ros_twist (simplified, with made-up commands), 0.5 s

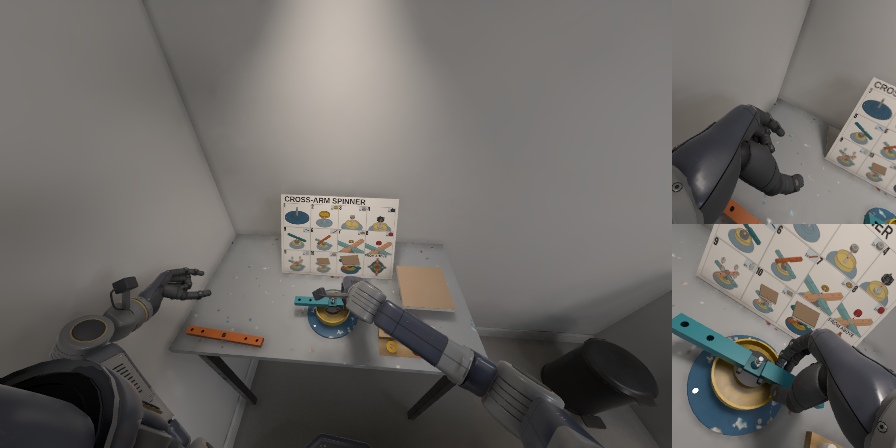R 488 45 73, 0 12 -99, 99 10 1, 23, tips 15 27 124, 24 66 125, 6 66 125, -10 43 56, -22 42 51. L 410 432 192, 58 -57 -59, -70 -71 0, 41, tips 15 -8 125, 15 -85 126, 6 -43 74, -10 -41 66, -21 -39 60. Base. Camera 117 15 710, 75 12 -65, 16 -99 0

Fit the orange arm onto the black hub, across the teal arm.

right_twist: {linear: {x: 0.000, y: 0.000, z: 0.000}, angular: {x: 0.00, y: 0.00, z: 0.00}}
right_gripper: {position: 0.028}
right_thumb: {thumb_x: 0.000, thumb_y: -0.002, thumb_z: 0.000}
right_index: {index_x: 0.000, index_y: 0.002, index_z: 0.000}
right_middle: {middle_x: 0.000, middle_y: 0.003, middle_z: 0.000}
right_ring: {ring_x: 0.000, ring_y: -0.004, ring_z: 0.016}
right_little: {little_x: -0.001, little_y: -0.003, little_z: 0.011}
left_twist: {linear: {x: 0.000, y: 0.000, z: 0.000}, angular: {x: 0.00, y: 0.00, z: 0.00}}
left_gripper: {position: 0.041}
left_thumb: {thumb_x: 0.000, thumb_y: 0.000, thumb_z: 0.000}
left_index: {index_x: 0.000, index_y: 0.000, index_z: 0.000}
left_middle: {middle_x: 0.000, middle_y: 0.000, middle_z: 0.000}
left_ring: {ring_x: 0.000, ring_y: 0.000, ring_z: 0.000}
left_little: {little_x: 0.000, little_y: 0.000, little_z: 0.000}
cmd_vel: {linear: {x: 0.000, y: 0.000}, angular: {z: 0.000}}
